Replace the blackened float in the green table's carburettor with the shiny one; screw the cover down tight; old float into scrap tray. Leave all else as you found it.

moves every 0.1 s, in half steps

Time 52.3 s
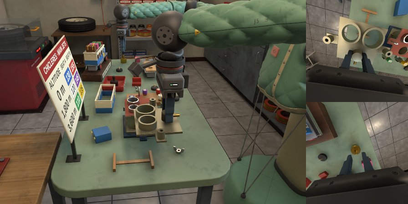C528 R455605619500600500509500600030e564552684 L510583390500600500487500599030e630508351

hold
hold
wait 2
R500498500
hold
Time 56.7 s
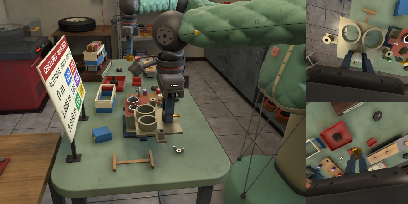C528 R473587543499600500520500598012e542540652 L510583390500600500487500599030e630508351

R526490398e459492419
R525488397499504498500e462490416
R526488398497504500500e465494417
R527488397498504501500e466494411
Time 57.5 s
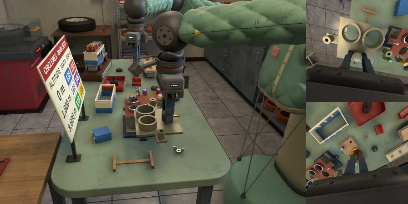C528 R483583497500600500526500597012e529534618 L510583389500600500487500599030e630507351

R526486395498504501500e481494398
R526488398498504501500
R527488397498504501500
R527488397
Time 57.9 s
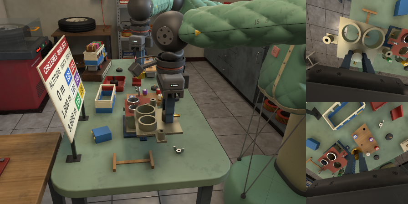C528 R488582477499600500528500596012e527532599 L510583389500600500487500599030e630507351

R526488395500504500500
R526488398
R527490397498504501500e504500384
R526498403498504501500e508504394
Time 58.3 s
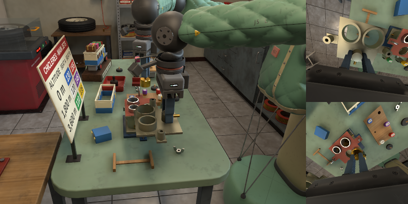C528 R494580452500600500531500595012e527530577 L510584389500600500487500599030e630507351

R522526423498504501500
R514554451
R505556479500502500500
R502540496
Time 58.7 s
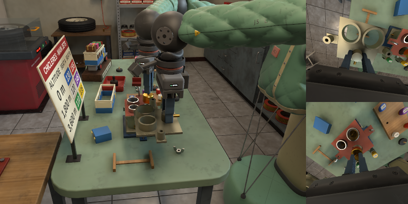C528 R496590442500600500533500594012e527535566 L510584390500600500487500599030e630507351

R504520502
hold
R504494502498502501500
hold
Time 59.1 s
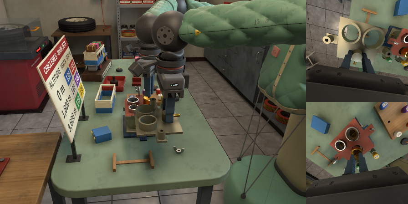C528 R497592442499600500534500594012e527536566 L510583389500600500487500599030e630507351

R500496503500500500500
hold
hold
hold
hold
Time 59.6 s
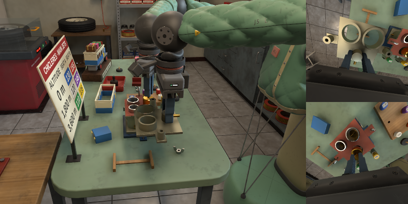C528 R497592442500600500534500594012e527536566 L510583390500600500487500599030e630507351

R503496505
hold
hold
hold
R502498503
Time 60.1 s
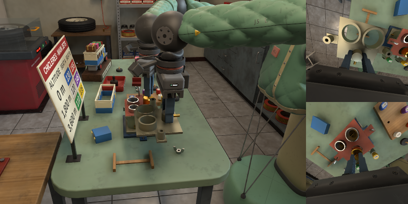C528 R497592442500600500534500594012e527536566 L510583390500600500487500599030e630507351

R501502502
R501506502
R501508502
R502508503
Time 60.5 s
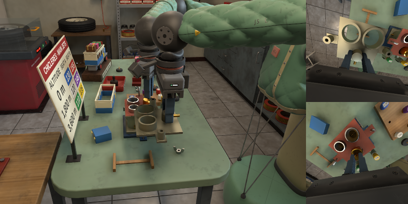C528 R497594442500600500534500594012e527537566 L510583390500600500487500599030e630507351

R502508503
R502508503
R501510502
R501512502
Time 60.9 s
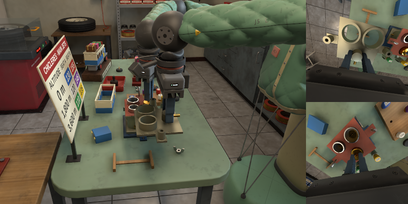C528 R497596442500600500534500594012e526538566 L510583390500600500487500599030e630507351

R502510503
R502508503
R502506503
R502506503
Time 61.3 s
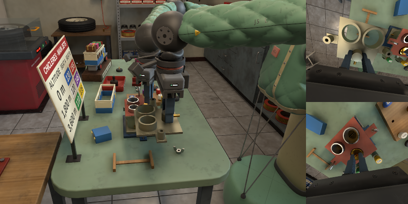C528 R497599442500600500534500594012e526540566 L510583390500600500487500599030e630507351

R501508502
R501508502
R502508503
R502506503
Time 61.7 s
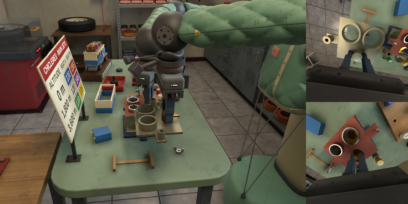C528 R497602442500600500534500594012e526541566 L510583389500600500487500599030e630507351

hold
hold
R502496503
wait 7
R502496503500500500516
hold
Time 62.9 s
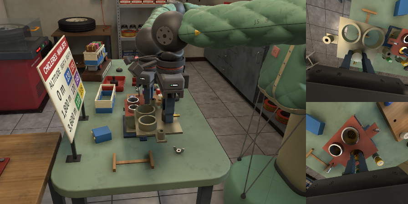C528 R497602442500600500534500594017e526541566 L510583390500600500487500599030e630507351

hold
hold
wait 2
R501492502
R501478502
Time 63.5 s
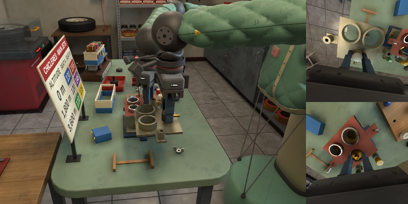C528 R497601442500600500534500594028e526541566 L510583390500600500487500599030e630507351

R501458502
R502434506
R500426517500500500504 L502494506
R492442547 L497494524
